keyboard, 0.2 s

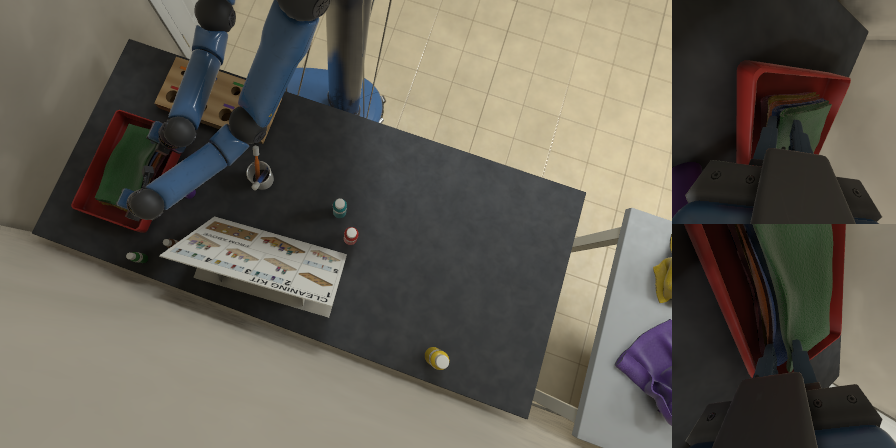R -526 1117 448, -58 79 20, -74 -61 26, 25. L -591 1117 261, -58 79 20, -75 -61 26, 21. Base. Camera 1188, 0 98 18, 100 0 0

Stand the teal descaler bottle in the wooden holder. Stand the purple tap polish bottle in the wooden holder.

R> d3 r5 s1 z4 L> d3 r5 s1 z7
